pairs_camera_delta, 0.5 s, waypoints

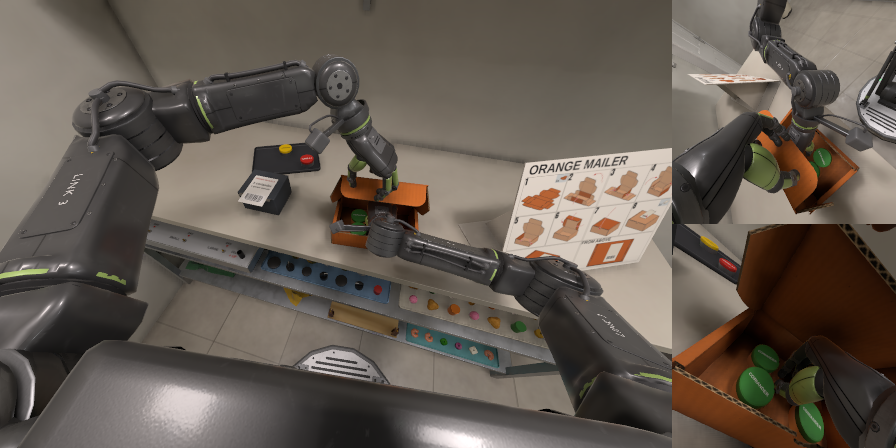R 106 -4 666, 4 35 94, 15 -93 34, 0, tips 15 39 124, 16 57 125, 6 43 74, -10 40 67, -21 39 60. L 68 -81 503, -10 44 89, -92 -39 9, 45, tips 15 -17 125, 25 -77 125, 6 -77 124, -10 -40 66, -21 -39 59. Base. Head 8 54. Camera 1413, 0 -59 -80

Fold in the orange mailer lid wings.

R: position x=+0 y=+12 z=+12 rotation rx=-0.9 ry=+0.3 rz=-0.3 grip=+18 thumb thumb_x=+4 thumb_y=-21 thumb_z=+3 index index_x=+0 index_y=+0 index_z=+0 middle middle_x=+0 middle_y=+0 middle_z=+0 ring ring_x=+0 ring_y=+1 ring_z=+0 little little_x=+0 little_y=+0 little_z=+0 | L: position x=-1 y=+6 z=+18 rotation rx=+1.5 ry=-5.7 rz=-0.6 grip=+1 thumb thumb_x=+0 thumb_y=+0 thumb_z=+0 index index_x=-1 index_y=+0 index_z=+0 middle middle_x=+0 middle_y=+0 middle_z=+2 ring ring_x=-1 ring_y=+0 ring_z=+0 little little_x=+1 little_y=+0 little_z=+0 | base forward=+0 left=+0 turn_left=+0.0
